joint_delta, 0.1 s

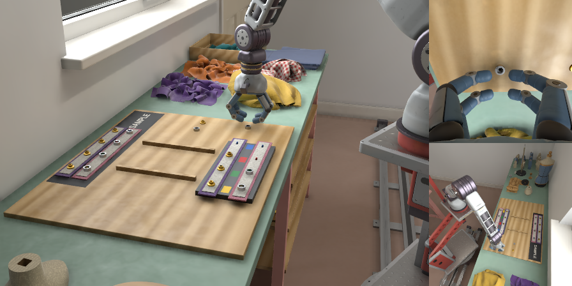R joints 93 48 104 0 28 -31, 253 -553 30, 0 0 -100, 48 -88 0, 25, tips 19 -20 131, 18 21 131, -18 20 131, -18 -20 131. Torso joints 417. Base. Camera 1322 362 581, -65 -64 -41, -71 71 0

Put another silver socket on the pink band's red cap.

R500503499500497501501t500499500i500500500m500500500r500500500 B500500500
